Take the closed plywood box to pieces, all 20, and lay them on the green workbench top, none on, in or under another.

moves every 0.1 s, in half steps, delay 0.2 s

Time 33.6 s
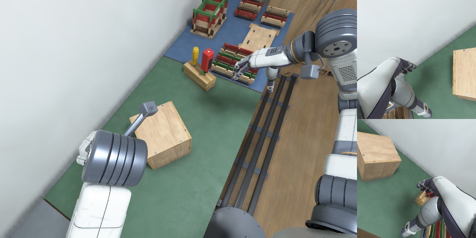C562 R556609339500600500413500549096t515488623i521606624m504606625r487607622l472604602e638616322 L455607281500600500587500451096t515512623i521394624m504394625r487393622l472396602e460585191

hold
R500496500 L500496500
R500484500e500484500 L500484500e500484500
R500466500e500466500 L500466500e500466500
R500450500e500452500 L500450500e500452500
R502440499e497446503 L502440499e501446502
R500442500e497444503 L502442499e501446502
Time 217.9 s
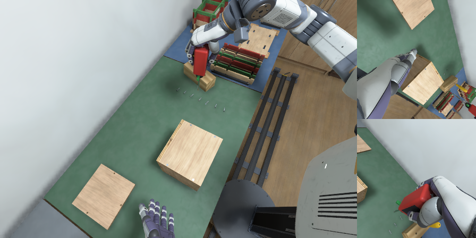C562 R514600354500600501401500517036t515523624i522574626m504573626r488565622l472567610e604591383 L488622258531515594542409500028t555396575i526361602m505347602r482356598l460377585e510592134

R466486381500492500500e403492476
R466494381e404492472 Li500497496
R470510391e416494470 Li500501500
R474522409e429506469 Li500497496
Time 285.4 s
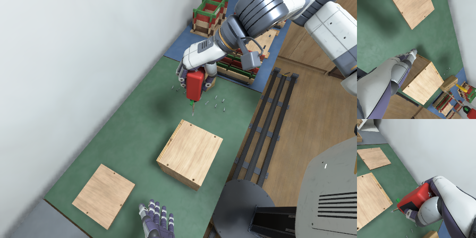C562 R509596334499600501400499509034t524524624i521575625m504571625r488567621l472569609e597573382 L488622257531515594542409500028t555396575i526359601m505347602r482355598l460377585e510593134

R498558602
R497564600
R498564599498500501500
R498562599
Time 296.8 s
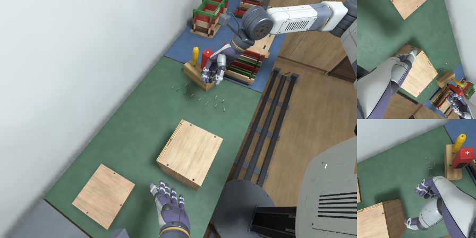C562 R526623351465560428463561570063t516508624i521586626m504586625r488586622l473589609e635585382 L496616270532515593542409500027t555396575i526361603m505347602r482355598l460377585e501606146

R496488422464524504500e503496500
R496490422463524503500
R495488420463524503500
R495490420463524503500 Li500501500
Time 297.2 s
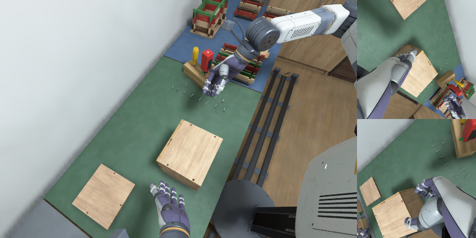C562 R525620336452542423472576559063t516508624i521586626m504586625r488586622l473589609e635585382 L496616270532515593542409500028t555396575i526359601m505347602r482355598l460377585e501606146

R496488422466524503500 Li501497496
R496490427467522502500
R497492439473516502500
R498494457480512501500
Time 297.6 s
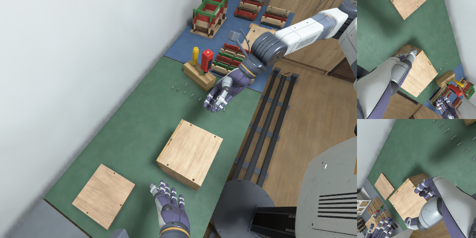C562 R523617321439523424478587544063t516508624i521586626m504586625r488586622l473589609e632587382 L496616270532515593542409500028t555396575i526360601m505347602r482355598l460377585e501606146

R499496477489508502500
Li500501500
Li500497496
hold
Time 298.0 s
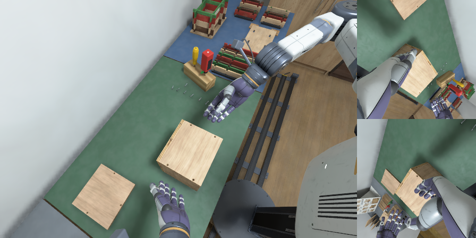C562 R523616316434515426480591537063t516508624i521586626m504586625r488586622l473589609e631588382 L496616270532515593542409500028t555396575i527360601m505347602r482355598l460377585e501606146

hold
hold
Li500501500
Li500497496
R501502502
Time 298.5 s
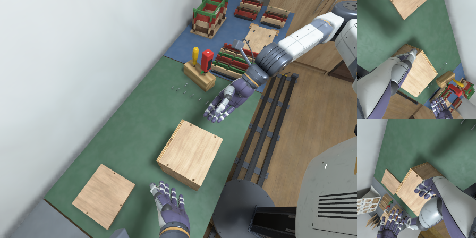C562 R523616316434515426479591537063t516508624i521586626m504586625r488586622l473589609e631588382 L496616270532515593542409500029t555396575i526359600m505347602r482355598l460377585e501606146

hold
hold
Li500501500
Li501498497
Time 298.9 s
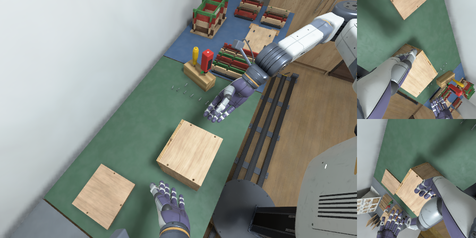C562 R523617316434515426479591537063t516508624i521586626m504586625r488586622l473589609e631588382 L496616270532515593542409500029t555396575i526359600m505347602r482355598l460377585e501606146

Rt504502501i500503499 Li501497496
Rt529517499i501518497m500511502r500505500
Rt550542487i503539487m500533499r499514499l497506498
Rt549563469i504545479m500553486r497537492l494516493
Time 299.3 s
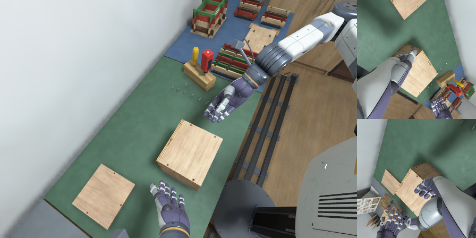C562 R523617316434515426479591537063t519509625i521588625m504587625r488586622l473589609e631588382 L496616270532515593542409500028t555396575i527360601m505347602r482355598l460377585e501606146

Rt519571456i504532480m500547481r496545484l490527483
Rt490556462m500528483r496535482l491525481 Li500497496
Rt483532478i501506494m500511491r498516488l494517484
Ri501506494m501507493r499509492l497508492
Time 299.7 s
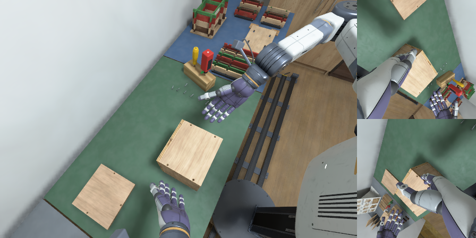C562 R523617316434515426479591537043t574582588i526637604m504643611r484630611l465610599e631588382 L496616270532515593542409500028t555396575i527360601m505347602r482355598l460377585e501606146

Rt494504499r499507493l499504495
R496506495t496502500i500502497m500503497 L504508507
R491518487r500502497l499502497 L512520516
R486532478500498500500t501500500r500502497 L518534527
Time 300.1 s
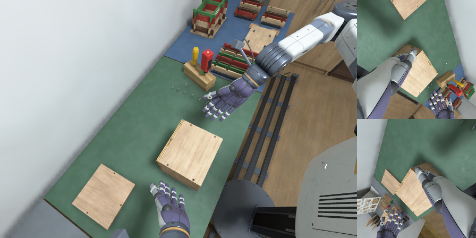C562 R523617316434515426479591537030t558603574i527644597m505653603r482644599l461620589e631588382 L496616270532515593542409500028t555396575i526360601m505347602r482355598l460377585e501606146

R484536472l499503497 L522538534500498500500
R482530470 L523532536
R484518472l500502497 L522520534
R488508476t498501500l500502497 L516510528
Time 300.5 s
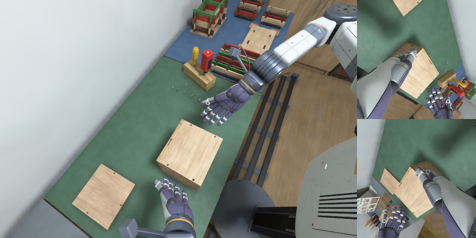C562 R520623311435515425479591537030t558603574i527643597m504653602r483642601l460622587e624593383 L500623276532515594542409500028t555396575i526360601m505347602r482355598l460377585e500614152

R489502478l500501499 L514502522
R490500479 L511500519
R490500482t501500500r500502497 L510498518
R491500484r499501498 L510500518m499501501r500501501
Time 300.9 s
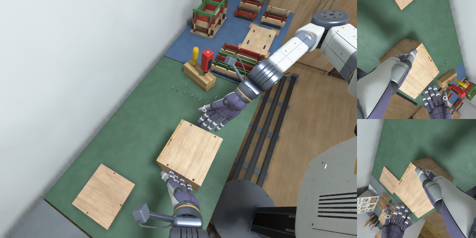C562 R518624307435515426479591537030t556604574i527643597m504653602r483643600l460624585e619596382 L502624280532515594542409500029t555396575i526360601m505346602r482355597l460377585e498618157

R492500488t499500500r499500499 L508500512m499502502
R495494491r498500499 L505494509
R496486493 L504486507m499504505r499504505e494494502
R496476493m500498502r498499500 L505476506m498504505r499505506
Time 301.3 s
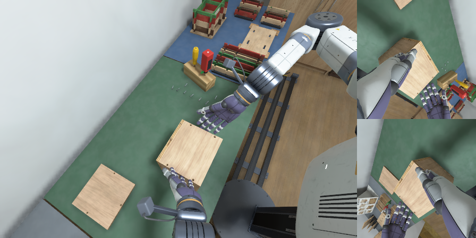C562 R517624306435518426480590539030t556604574i527643597m505655600r483646597l460623585e616596382 L503624282531517594543410503030t555396575i526360601m505343598r483352593l460377585e497619160

R498466494r499496503e497482503 L504468505m499505506
R499466493m501496504r499498500 L505466503m499506507r500506507
R498472494m500496505r499496503 L504472505m499506508r500507508
Rm500496505r499498500 Lm499506507r500507508
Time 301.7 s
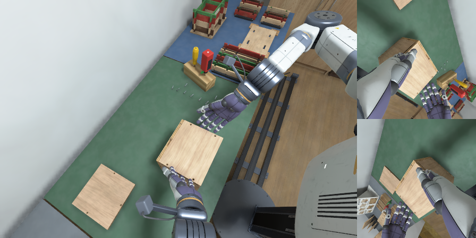C562 R516620306435518426481590539031t555604574i527643597m504655599r482647596l460623585e615593383 L503620282531518594543410503030t555396575i526359601m504343598r482352593l460377585e495617161

R498492494m500496505r499499499 L502492506m500507508r500507508
Rm501494507r499498501 Lm500506506r501507508
Rr499497503 Lm500507507
Rr499496505 Li500501500r501506507
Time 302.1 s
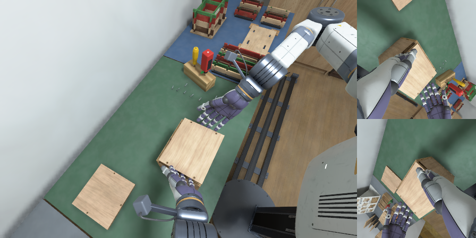C562 R516617306435517426481590539032t555604574i527643597m504658597r482648591l460623585e615593383 L503617282531517594543410503029t555396575i526359601m504346601r482354596l460377585e494616162

Rm500492509 Li500497496m500506507
R495498494m500491510r500495506 L501498507m500506507
R475498498m499491510r500495507 L481498511
R447498503m499490512r500495507 L456498517m499506506r500505505
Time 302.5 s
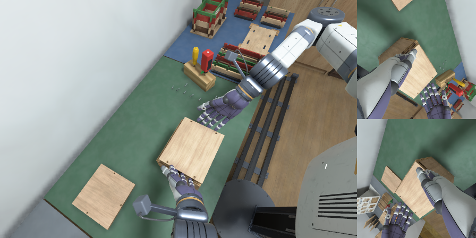C562 R517617306435518426481590539031t555604574i527643597m505657597r482648592l460623585e615593383 L503617282531518594543410503028t555396575i526361602m505347602r482355598l460377585e494616162

R414496511m499491510r500495507 L423498524
R391496517m499490511r500495507 L400498531
R376496522m499489512r500495507e415508487 L385498535i500501500r501506506
R375498520e413508482 L384498537i501497496
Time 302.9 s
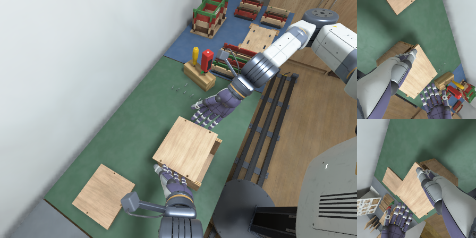C562 R504617309435518426481590539031t555604574i527643597m505655600r482647594l460623585e605594382 L490617285531518593543410503029t555396575i526359601m505346601r482355597l460377585e492616164

R375496520m499489512r500494507e412506478 L384496537
R374496519m499489511r500493508e410508472 L384496537m499507507
R375498518 L385498535
R378504518 L388506536507500496500m499507508r500507507
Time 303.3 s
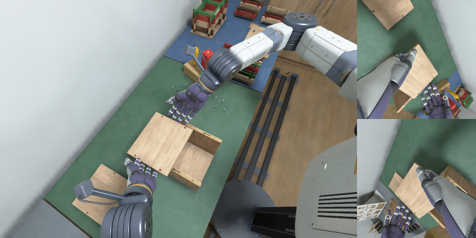C562 R484617314435518426481590539030t555604574i527643597m505654601r482646596l460623585e589595378 L470617290531518593543410503029t555396575i527360601m505346601r483355597l460377585e488615173

R397534512494498505500 L408536531i500501500
R420570508r501495506 L431572527i500497496m498507508
R446602502e467552468 L457602521m498508508r500507508
R459610498r501496505 L470612518m498508508r500508508
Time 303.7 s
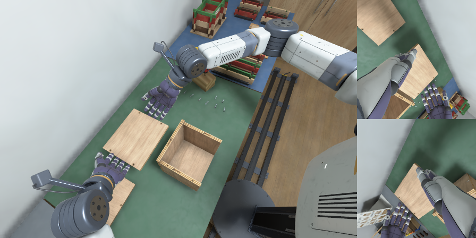C562 R463621319435519426481590539029t555604574i527643597m505653603r482645598l460623585e575598372 L449622294531518593543410503028t555396575i526361602m505346601r483355597l460377585e486616182

R466616497r501495505 L477618517r500507508
R468618493r501495505 L477618517i500501500
R468614496m498491508 L477614517i500497496
R471604494m498492508r500496504 L482608516e516534537
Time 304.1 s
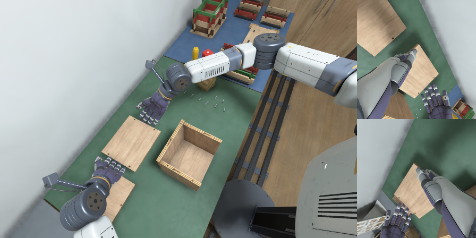C562 R456643321435518426481590539029t555604574i527643597m505653603r482645598l460623585e571608366 L442643296531518593543410503028t555396575i526359600m504347602r482355598l460377585e489624187

R478584493r500495505 L488586513r501506506
R485564489m498492509 L496566511
R491546489m498492508r501495505e489526475 L502546511i500501500
R495536488 L506536510i501498497
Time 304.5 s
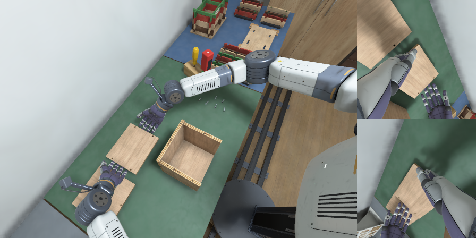C562 R451662322435518426481590539029t555604574i527643597m505653602r482645598l460623585e568617359 L437662297531518593543410503028t555396575i526359600m504347602r482356598l460377585e491629192

R495522488 L506524510i501497496
hold
Rr500496504
Rm497494506
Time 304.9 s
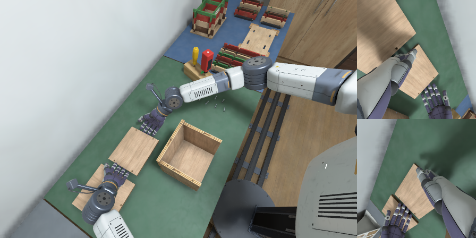C562 R451668322435518426481590539029t555604574i527643597m505652604r483644599l460623585e567619357 L437668297530518594543410503028t555396575i527360601m505348603r483356598l460377585e492630194

Lm498505506r500504505
R500502494 L503504503i500497496r500504504
R509500511m497495505 L492502488
R517482523491498502500m496496505 L487490479
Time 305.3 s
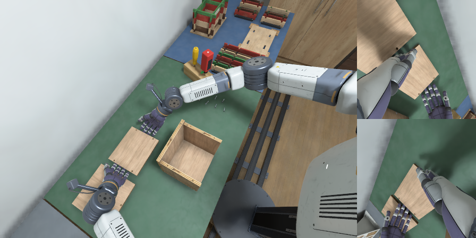C562 R451668322435519426481590540029t555604574i527643597m505651604r483643599l460623585e567618357 L437668297530518594544410504028t555396575i527360601m505348603r483356599l460377585e492630194

R517450525493498501500 L489462478m498505505r500502501
R523438533495498491500m500501498r499503497 L504446486498502494500m499499498r500497497
R536458548495496475500m502504496r500505496 L527452501487504488500m501496495r500495495
R549488560494494463500m503505494r500504496 L549476514477504480500m501494493
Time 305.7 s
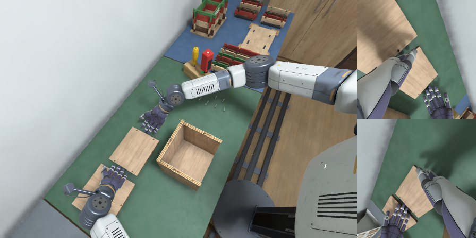C562 R453663326436516425480591537027t555604574i527643597m501648609r483640602l460623585e571616362 L435664294531516594542409501025t555396575i526360601m503353609r483360602l460377585e491628191

R556506565493494458500m502504496 L559496520472504477500
R564508550493494458500e511468522 L568506515469506476500
R577506528493494458500r500499500 L578506504469506476500
R591500495494494460500m500500499r500499500 L589500490471506475500
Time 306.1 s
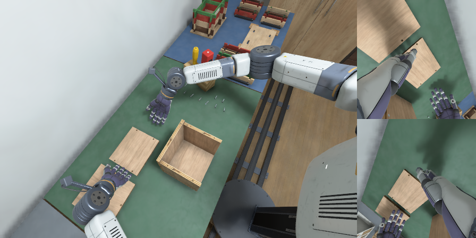C562 R463661337443528423501594533030t555604574i527643597m504653602r483642601l460623585e573610366 L444661296536525590530406514028t555396575i526360601m504348603r483355598l460377585e489625192

R600498466494494463500m500499500r499504495 L597496477471506475500e494488484
R603496445497494466500 L601494471471508475500
R603494435497494469500 L603492467472508477500
R599492434496494471500e538484523 L600492466473506478500
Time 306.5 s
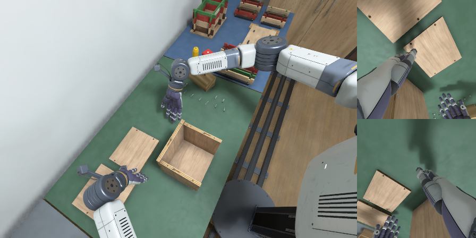C562 R481661335454538420524592530029t555604574i527643597m504653602r483641603l460623585e580606372 L462661293544536582516407532028t555396575i526360601m504347602r483355598l460377585e488623190

R597494435495496473500r500503496e535484520 L598492466473506478500
R585494443496496477500r500499500 L584494472476506481500
R567496455497496481500r500503496 L564496479483506486500
R542500472498496489500 L539498487489504491500
